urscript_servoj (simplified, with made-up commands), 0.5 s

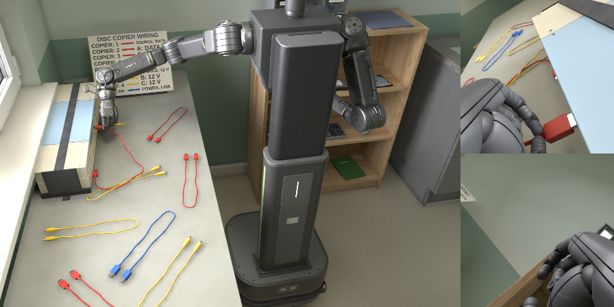R joints -44 7 -6 128 -54 23 42, 337 -104 936, 83 27 -49, 37 40 84, 12, tips 14 22 90, 14 57 91, 5 36 62, -8 33 56, -18 33 50. L joints 64 27 109 63 -117 -71 112, 177 685 872, -13 20 -97, 98 18 -9, 0, tips 12 -32 91, 16 -43 93, 6 -38 52, -9 -36 46, -19 -35 42. Torso joints 785. Base. Camera -1209 464 1783, 77 -16 -62, -19 -98 1
right: servoj([-0.7727, 0.1250, -0.0981, 2.2369, -0.9415, 0.3940, 0.7264])
right: rq_move(216)
right: set_thumb([0.014, 0.022, 0.090])
right: set_index([0.014, 0.057, 0.091])
right: set_middle([0.005, 0.036, 0.062])
right: set_ring([-0.008, 0.033, 0.056])
right: set_little([-0.018, 0.033, 0.050])
left: servoj([1.1087, 0.4731, 1.9048, 1.0972, -2.0471, -1.2402, 1.9528])
left: rq_move(255)
left: set_thumb([0.012, -0.032, 0.091])
left: set_index([0.016, -0.043, 0.093])
left: set_middle([0.006, -0.038, 0.052])
left: set_ring([-0.009, -0.036, 0.046])
left: set_little([-0.019, -0.035, 0.042])
set_torso([0.785])
set_base([0.000, 0.000, 0.0000])

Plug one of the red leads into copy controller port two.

right: rq_move(215)
right: set_middle([0.005, 0.036, 0.063])
left: servoj([1.1142, 0.4514, 1.9033, 1.1305, -2.0423, -1.2349, 1.9420])
left: set_thumb([0.015, -0.041, 0.086])
left: set_index([0.018, -0.033, 0.086])
left: set_ring([-0.009, -0.037, 0.047])
left: set_little([-0.018, -0.035, 0.043])
set_base([0.000, 0.000, -0.0003])
